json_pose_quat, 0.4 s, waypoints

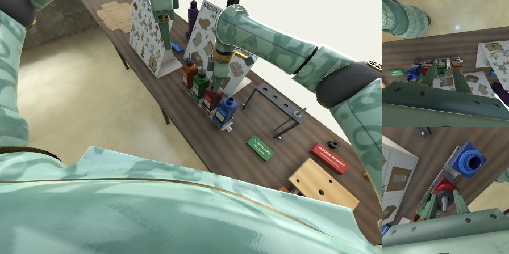R 513 0 174, 0 0 -100, -99 -14 0, 37. L 499 179 333, 0 0 -100, 87 49 0, 40. Base. Camera 121 14 567, 42 10 -90, 22 -97 0
{"right": {"position": [0.513, 0.000, 0.174], "rotation": [0.000, -0.754, 0.657, 0.003], "gripper": 0.037}, "left": {"position": [0.499, 0.179, 0.333], "rotation": [0.003, 0.505, 0.863, -0.001], "gripper": 0.040}, "base": [0.000, 0.000, 0.000]}

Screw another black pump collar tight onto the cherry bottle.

{"right": {"position": [0.513, 0.000, 0.173], "rotation": [0.001, -0.591, 0.807, 0.002], "gripper": 0.032}}
